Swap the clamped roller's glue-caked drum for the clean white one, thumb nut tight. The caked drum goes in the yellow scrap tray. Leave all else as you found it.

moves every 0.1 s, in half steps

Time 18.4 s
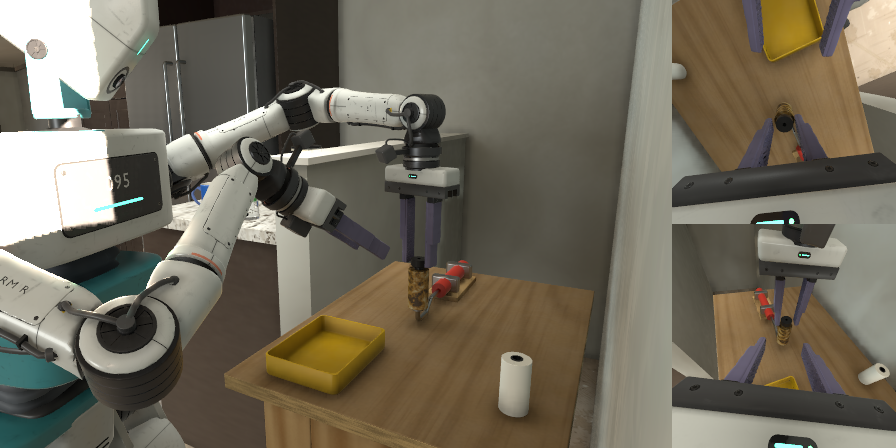C513 R514559446568558544555500416064e451557353 L536571460500600500437500578039e481500510

L500500500500608500500
L500502500500608500500
L500500500500608500500e504514502
L500500500500608500500e500504502
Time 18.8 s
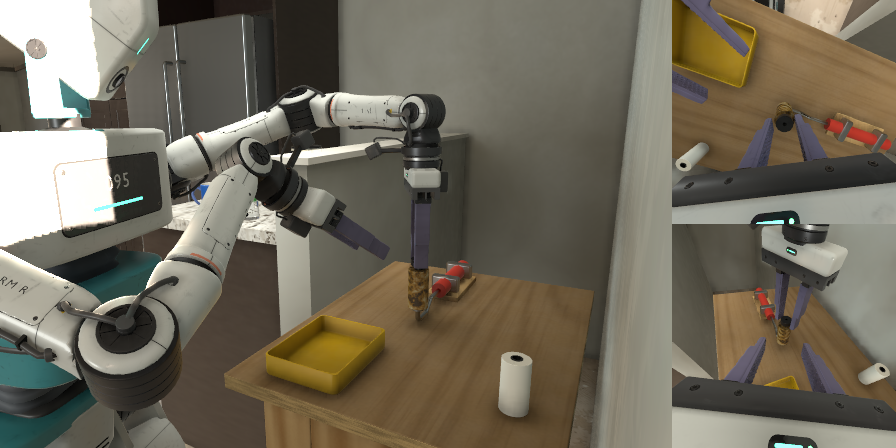C513 R514560446568558544555500416064e451557353 L536572460500600500514500599039e481503511

L500500500500608500500
L500498500500608500500
L500502500500608500500
L502502500500608500500
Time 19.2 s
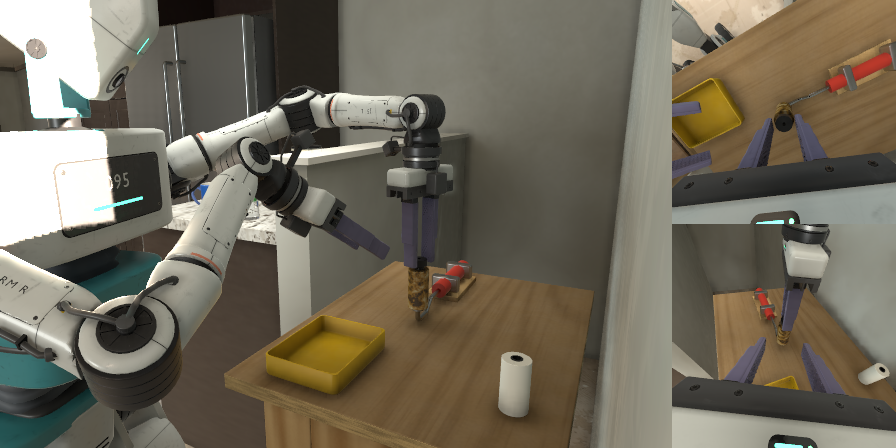C513 R514559446568558544555500416064e451557353 L536572460500600500581500558039e481503511

L500500500500608500500
L500498500500608500500
L500500500500608500500e498492496
L500500500500608500500
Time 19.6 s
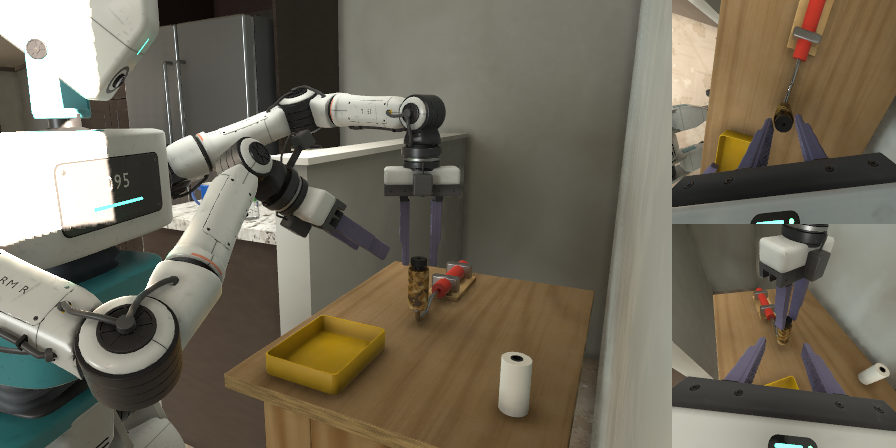C513 R514559446568558544555500416064e451557353 L536572460500600500600500491039e481503511

L500500500500610500500
L500502500500610500500
L500502500500608500500e500496498
L500500500502608500500
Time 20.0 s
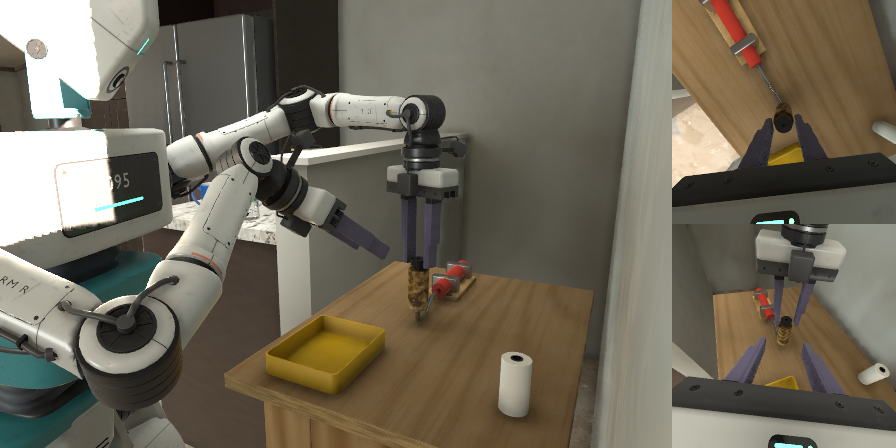C513 R514559446568558544555500416064e451557353 L537572460500600500561500421039e481503512

L500498500502608500500
L500500500500608500500
L500500500500608500500
L500500500500602500461
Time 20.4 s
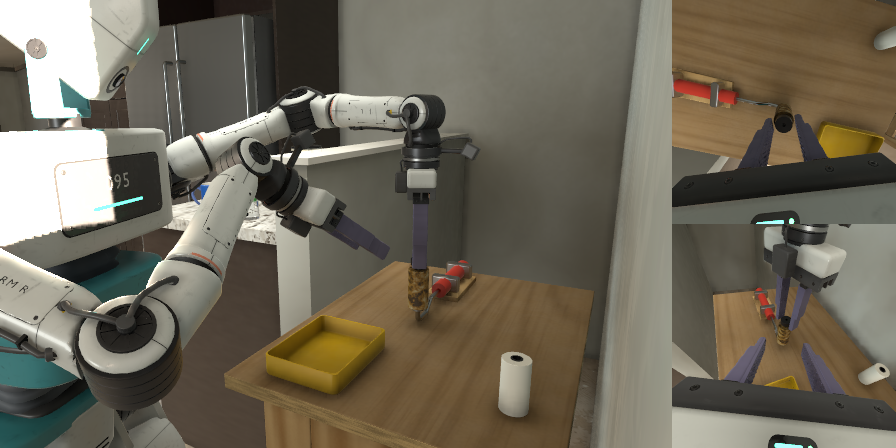C513 R514559446568558544555500416064e451557353 L536572460500600500475500403039e482503512

L500500500500574500500
L500500502500534500500
L500500500500472500500
L500500500500420500500
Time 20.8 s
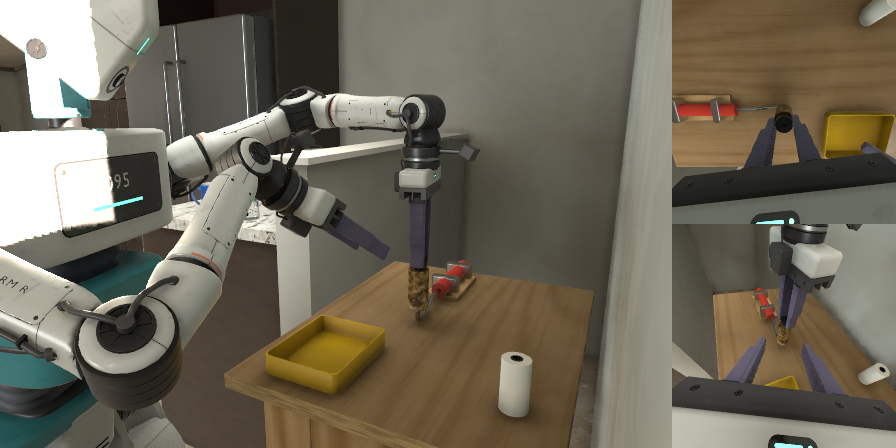C513 R514559446568558544555500416064e451557353 L537572460500600500470500404029e482503512

L500500500500396500500
L500500500500392500500
L500500498500392502500e499490492
L500500498500392500500
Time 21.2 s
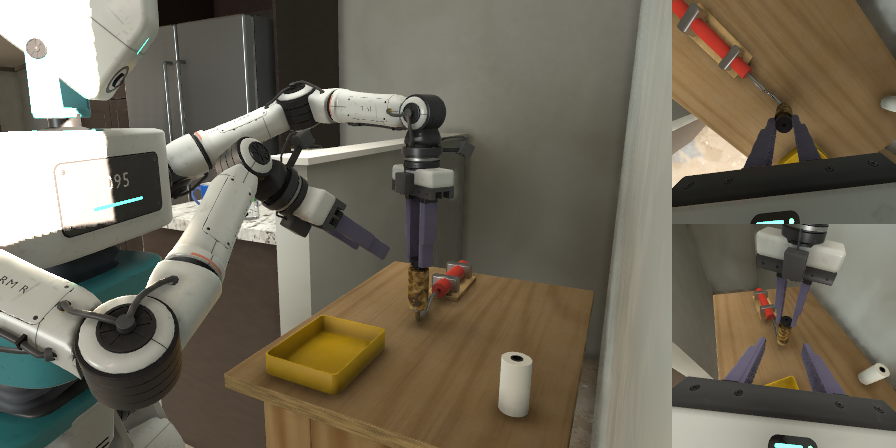C513 R514559446568558544555500416064e451557353 L537572460500600500549500413029e481500510

L500500498500392500500
L500500498500392500500e497488494
L500500498500392500500
L500500498500392500500
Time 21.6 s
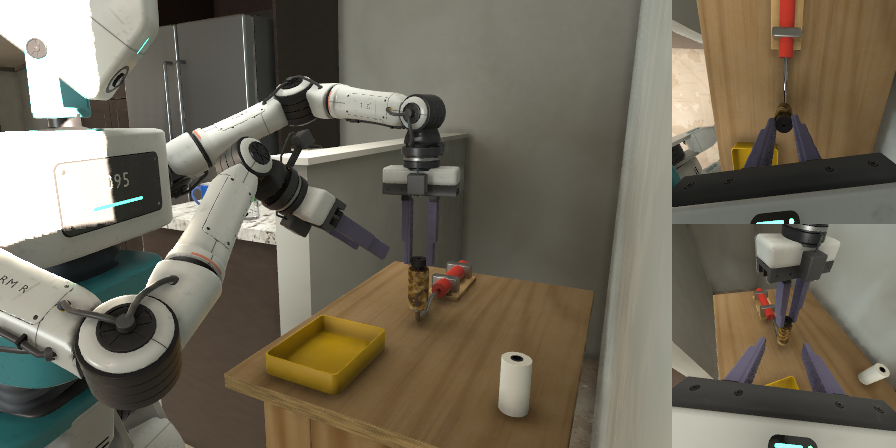C513 R514559446568558544555500416064e451557353 L536572460500600500597500475029e480497509

L500500498500392500500e497488492
L500500496500392500500e498494496
L500500496500392500500e500498496
L502500496500390500500e500500498
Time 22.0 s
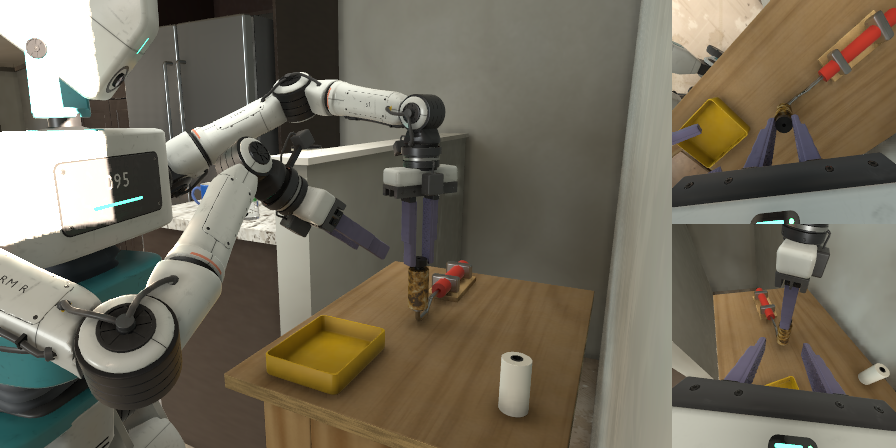C513 R514559446568558544555500416064e451557353 L536572460500600500584500554029e479495508

L502500498500390500500e500502500
L502500498500392500500e500500500
L502500498500392500500e500500500
L502500498500392498500e500500500
